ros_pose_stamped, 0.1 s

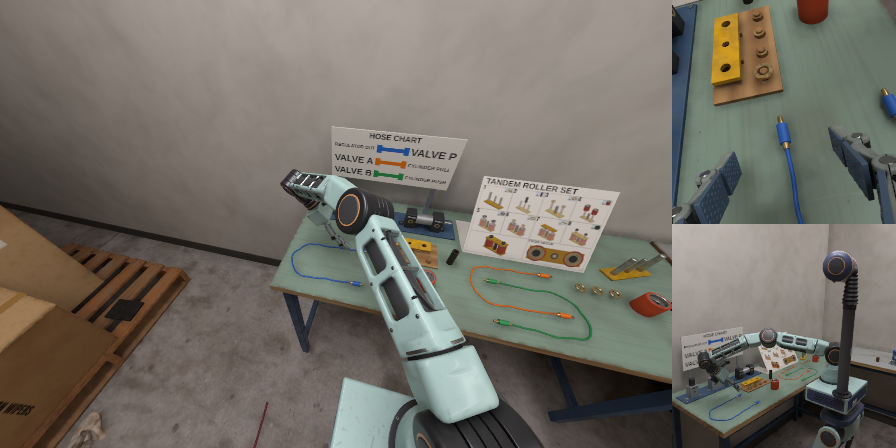R 563 251 90, 3 -65 -76, -100 -5 0, 89. Base. Head 14 45. Camera -1 155 717, 69 17 -70, 25 -97 0
pose: {position: {x: 0.5626, y: 0.2514, z: 0.0903}, orientation: {x: 0.680, y: -0.645, z: 0.252, w: 0.241}}
gripper: {position: 0.0888}
base: {forward: 0.0000, left: 0.0000, turn_left: 0.000}
head: {pan: 0.248, tilt: 0.780}

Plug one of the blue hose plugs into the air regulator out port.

pose: {position: {x: 0.5644, y: 0.2394, z: 0.0814}, orientation: {x: 0.679, y: -0.645, z: 0.254, w: 0.241}}
gripper: {position: 0.0678}
base: {forward: 0.0000, left: -0.0001, turn_left: 0.000}
head: {pan: 0.246, tilt: 0.781}
